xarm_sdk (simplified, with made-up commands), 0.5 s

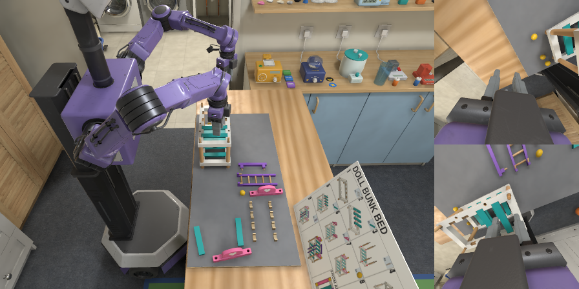R 435 -40 211, 0 1 -100, -24 -97 -1, 32. L 480 320 190, 0 -1 -100, -66 -75 1, 30. Base. Camera 434 -801 926, 0 69 -72, 100 -1 -1
right.set_servo_cartesian([435.3, -40.0, 211.1, -179.6, -0.2, -13.7])
right.set_gripper_position(288)
left.set_servo_cartesian([479.8, 320.0, 189.8, 179.7, -0.2, -41.5])
left.set_gripper_position(269)
base.move(0.0, 0.0, 0.0)

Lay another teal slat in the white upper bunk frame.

right.set_servo_cartesian([465.6, -178.3, 212.1, -179.9, -0.1, -36.2])
left.set_servo_cartesian([479.9, 319.8, 189.7, 179.7, -0.1, -41.5])
